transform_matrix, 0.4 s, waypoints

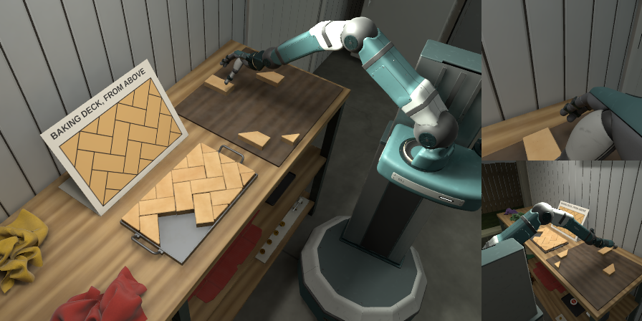R -57 -758 81, 39 -55 -74, -79 -61 4, 91, tips 15 -6 124, 21 99 126, 4 99 125. Base. Camera 1092 -78 1114, -58 -30 -76, -49 87 3
matrix: 0.475 -0.790 0.389 -0.057 -0.565 -0.612 -0.553 -0.758 0.675 0.043 -0.737 0.081; gripper: 0.091; thumb: 0.015 -0.006 0.124; index: 0.021 0.099 0.126; middle: 0.004 0.099 0.125
base: 0.000 0.000 0.000

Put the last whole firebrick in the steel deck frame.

matrix: 0.476 -0.789 0.389 -0.046 -0.565 -0.613 -0.553 -0.769 0.675 0.043 -0.737 0.046; gripper: 0.090; middle: 0.004 0.100 0.125
